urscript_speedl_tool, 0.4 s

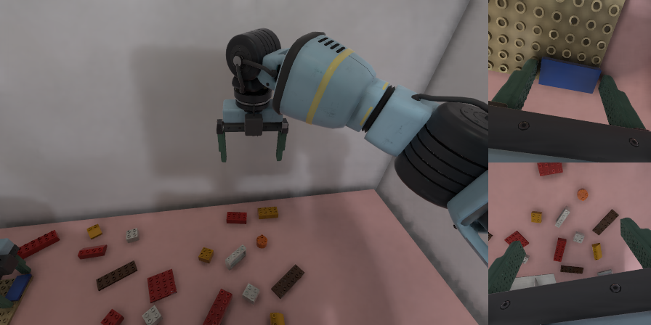R 16 321 417, 0 100 0, 100 0 3, 110. L -565 611 264, 0 100 1, -15 -1 99, 72. Base. Camera 634, 0 63 77, 100 0 0

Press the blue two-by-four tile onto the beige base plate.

speedl(in_tool([0.000, 0.000, 0.000, 0.00, 0.00, 0.00]), a=5) # right
rq_move(0) # right
speedl(in_tool([0.000, 0.000, -0.017, 0.00, 0.00, 0.00]), a=5) # left
rq_move(88) # left
set_base([0.000, 0.000, 0.000])
